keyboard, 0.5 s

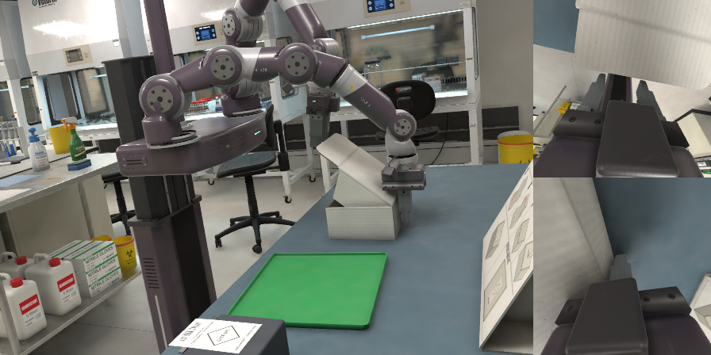R 275 432 1207, -1 100 0, 92 1 -38, 0. L 103 244 1357, -16 99 6, -37 0 -93, 58. Base. Camera 461, -3 23 97, 99 14 0

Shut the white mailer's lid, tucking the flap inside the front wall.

R> a1 L> d3 f25 s3
